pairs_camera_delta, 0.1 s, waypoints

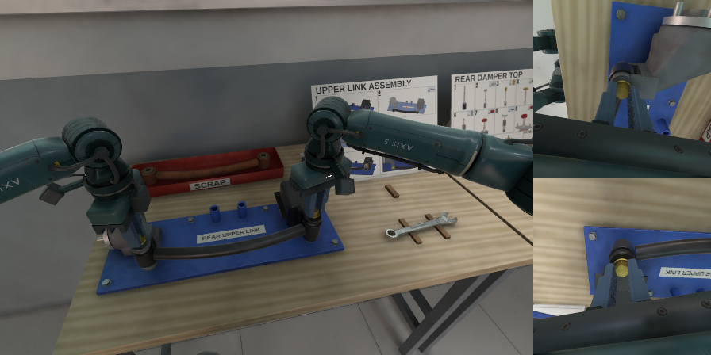R 103 67 562, 0 78 63, -88 29 -36, 16. L -250 113 506, -1 78 62, -8 -62 78, 16. Base. Head -11 39. Camera 537, 0 -78 -63

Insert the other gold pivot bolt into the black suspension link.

R: position x=+0 y=+1 z=+0 rotation rx=-0.1 ry=+0.1 rz=+0.4 grip=-16 | L: position x=+0 y=+1 z=+0 grip=-16 | base forward=+0 left=+0 turn_left=+0.0 | head pan=+0.1 tilt=+0.0
